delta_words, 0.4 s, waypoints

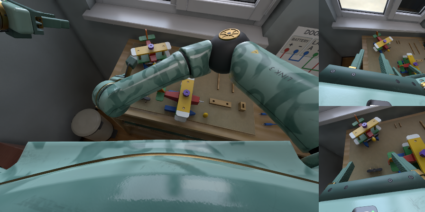R -82 416 304, 16 64 75, 98 -1 -20, 110. L -295 236 377, 36 59 72, 88 3 -47, 44. Base. Camera 1419, 0 91 41, 100 0 0

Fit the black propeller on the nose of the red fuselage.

R left 13 down 136 cw 2 close 1 L left 31 down 3 away 6 tipaway 1 ccw 3 tipright 2 B500500500
